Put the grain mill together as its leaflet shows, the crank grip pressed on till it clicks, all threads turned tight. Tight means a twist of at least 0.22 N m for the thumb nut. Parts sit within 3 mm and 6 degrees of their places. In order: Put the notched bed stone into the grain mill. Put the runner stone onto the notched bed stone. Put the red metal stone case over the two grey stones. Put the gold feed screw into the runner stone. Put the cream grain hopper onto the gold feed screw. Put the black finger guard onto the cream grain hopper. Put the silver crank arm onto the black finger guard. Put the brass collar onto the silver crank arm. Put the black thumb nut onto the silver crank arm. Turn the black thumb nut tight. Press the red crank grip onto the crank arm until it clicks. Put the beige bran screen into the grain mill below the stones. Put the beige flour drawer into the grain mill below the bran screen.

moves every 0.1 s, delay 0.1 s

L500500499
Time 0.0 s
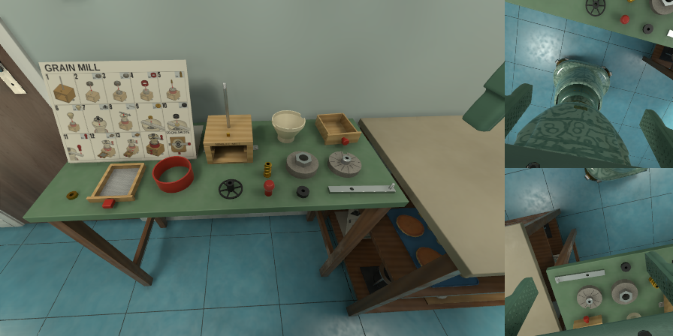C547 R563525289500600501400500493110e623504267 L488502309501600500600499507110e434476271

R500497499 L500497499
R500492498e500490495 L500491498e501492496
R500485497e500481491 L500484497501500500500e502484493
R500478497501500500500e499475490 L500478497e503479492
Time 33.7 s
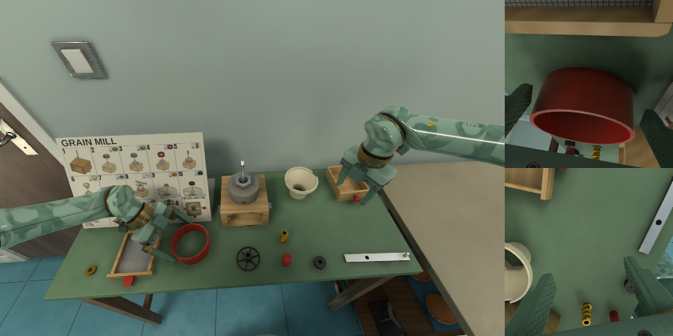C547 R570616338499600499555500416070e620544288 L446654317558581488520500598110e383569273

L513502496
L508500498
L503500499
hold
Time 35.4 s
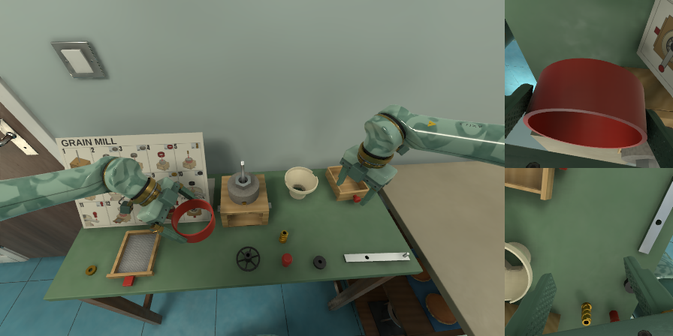C547 R570616338499600499555500416070e620544288 L459627323558581494510500599109e381558276

L522441519500492499500e506473514
L522442518500492500500
L524443520500492500500
L526446522500491500500
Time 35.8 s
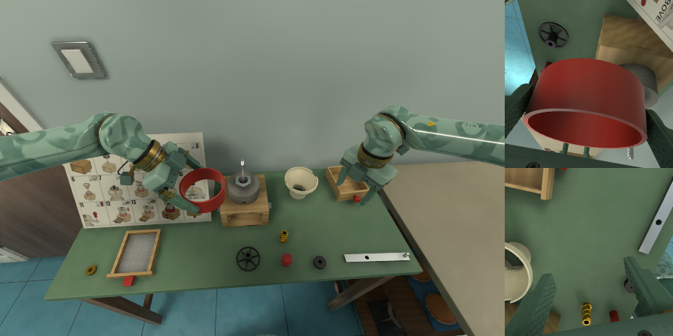C547 R570616338499600499555500416070e620544288 L468602331558581501498500600109e384548282

L531455527501488500500
L537472532501486500500
L540492534500485499500
L538513533501486499500
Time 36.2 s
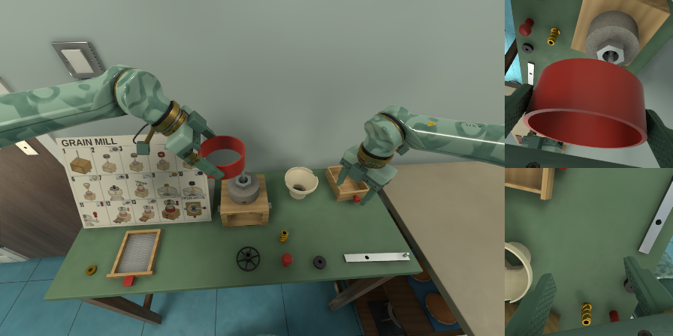C547 R570616338500600500555500416070e620545288 L482587344557581511481500598109e393540291

L528530525501489500500
L514540512501494500500
L503544503
L498547500
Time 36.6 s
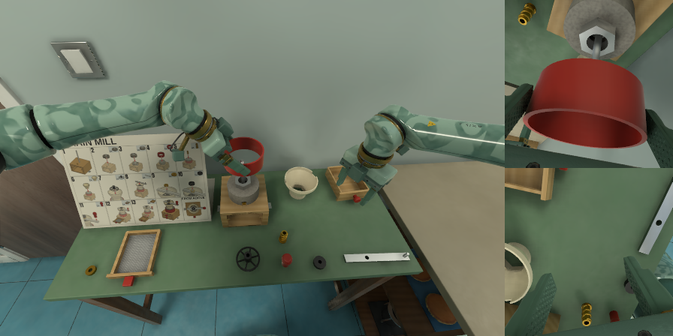C547 R570616338499600499555500416070e620544287 L492599352555581518468500595109e405544298

L498543499
L500535499
L500523499
L499510499
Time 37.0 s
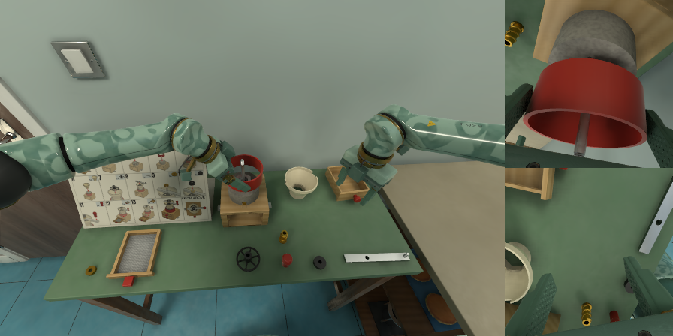C547 R570616338499600499555500416070e620544288 L492616352555581518468500595109e407554297

hold
hold
hold
L500500499
L499502498500500499500
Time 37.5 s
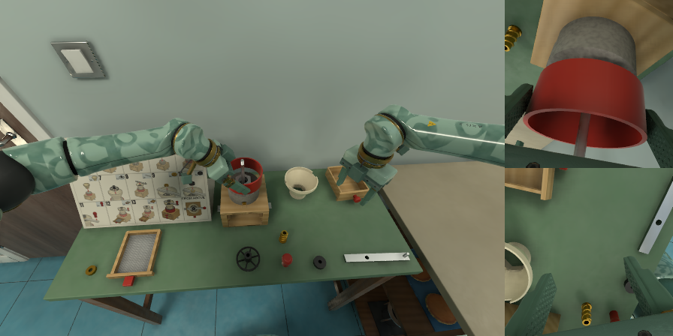C547 R570616338499600499555500416070e620544288 L492617352555581519468500595109e407556297

L498503498
L498504498
L499504498
L499505498
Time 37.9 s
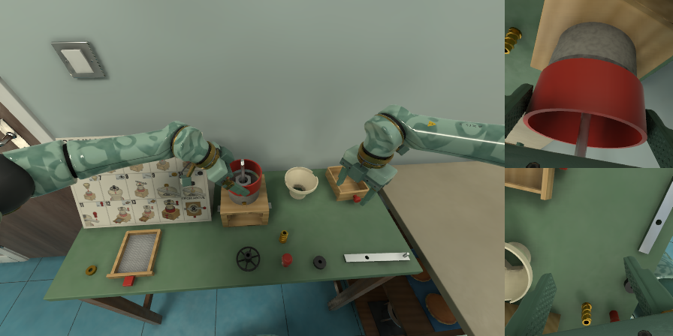C547 R570616338499600499555500416070e620544288 L491619351556581518468500595109e407557297

L499505499
L499505499
L500505499
hold
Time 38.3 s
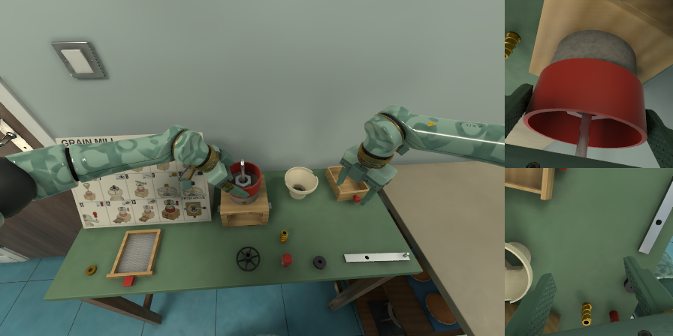C547 R570616338499600499555500416070e620544288 L491621351556581518468500595109e407558296

hold
hold
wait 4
L500508499
L500518499
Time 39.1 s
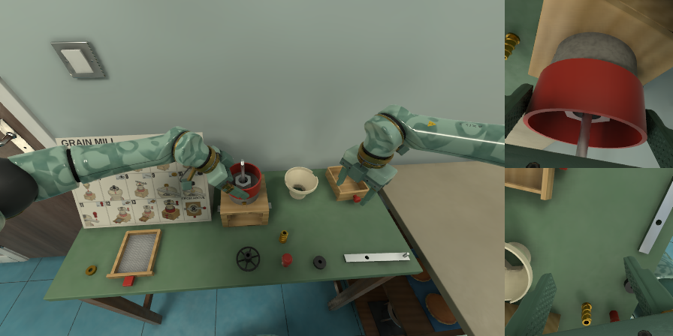C547 R570616338499600499555500416070e620544288 L491622351556581518468500595109e407559296

L500522499
L500519499
L500511500
hold
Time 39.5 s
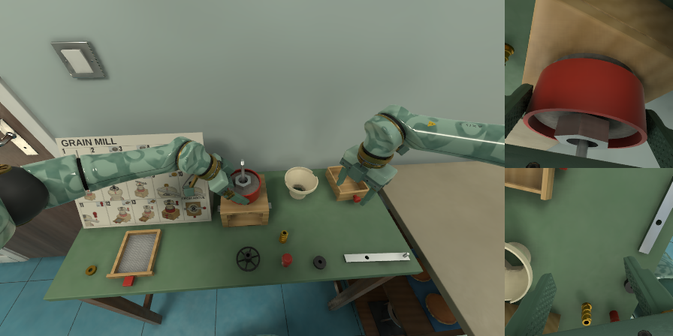C547 R570616338499600499555500416070e620545288 L491630351556581518468500595109e409563295

hold
hold
L500500499
L500502499
L500503499
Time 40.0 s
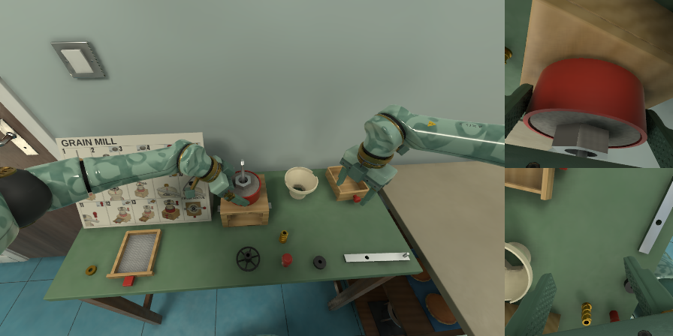C547 R570616338499600499555500416070e620544288 L491631351556581518468500595109e409564295

L500503500
L500503500
hold
L500500500500500500500
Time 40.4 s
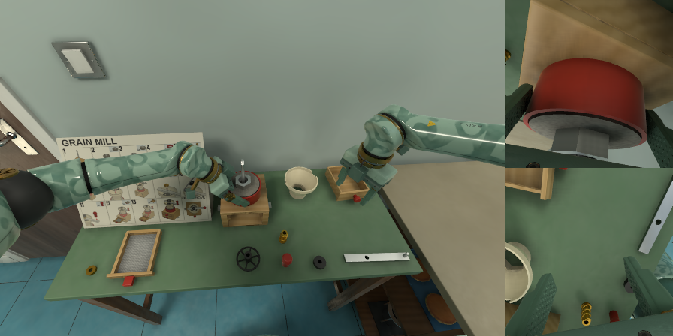C547 R570616338499600500555500416070e620545288 L491632351556581519468500595109e409565296

hold
hold
hold
hold
hold
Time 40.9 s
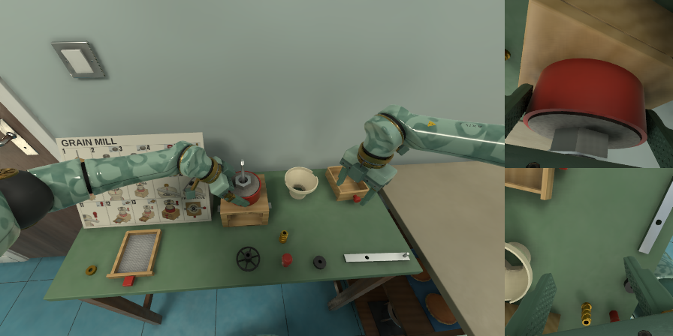C547 R570616338499600499555500416070e620545288 L491632351556581519468500595109e409565295

R510499500 L500499499499500500510
R522499500 L499498498
R533499500 L493490497
R538499500 L487480493
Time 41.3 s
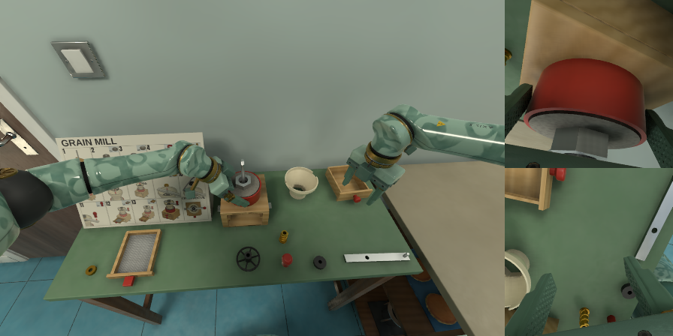C547 R576616338499600499555500416070e622544285 L491632351556581518468500595110e409564295

R533499500 L487471482
R523499500 L493469468500501500500
R512499500 L507473457500503500500
L522483451500504500500
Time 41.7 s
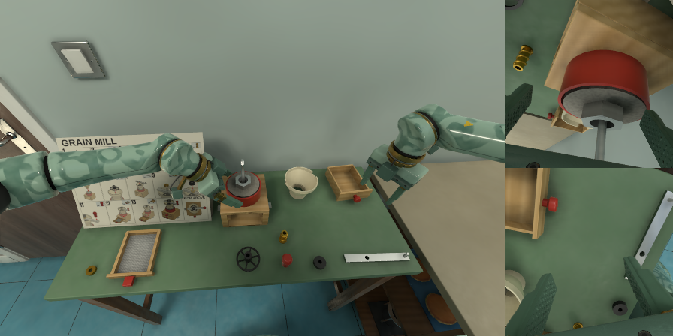C547 R588616338499600499555500416070e626544279 L487620342556581519469500595110e400558292

L538496455499505500500
L548507465499505500500
L552518474499502500500
L553525480500498500500
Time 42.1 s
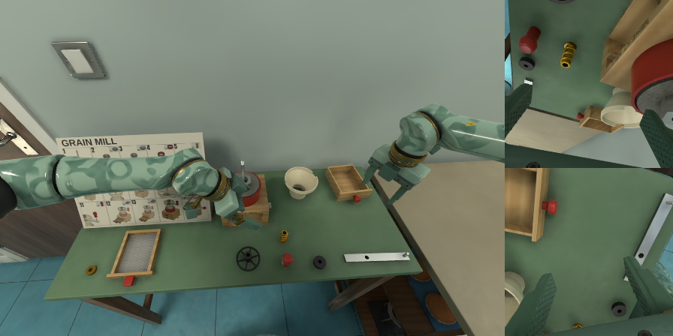C547 R588616338499600499555500416070e626543279 L503620325557581515475500597110e403558294

L549528487500495500500
L545528493500494500500
L532524501
L519518506
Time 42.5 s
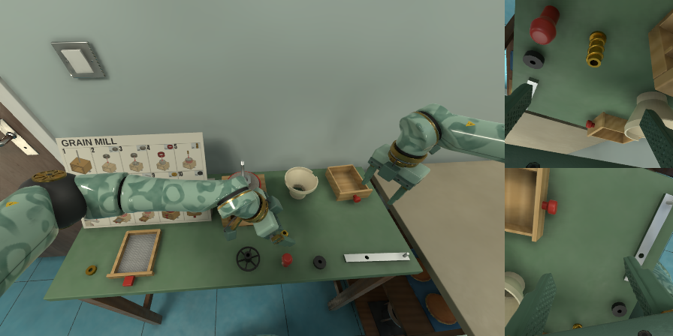C547 R588616338499600499555500416070e626543279 L523631321556581518469501595110e421569298

L508509506
L502503503
hold
hold
L499510499500499500460
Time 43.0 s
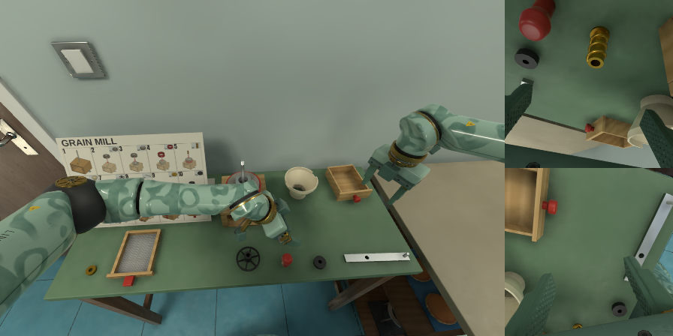C547 R588616338499600499555500416070e626543279 L526635323556581518469501595110e428572298

L498521498500499500460
L498528499501500499460
L499529500501500499476
L499524499
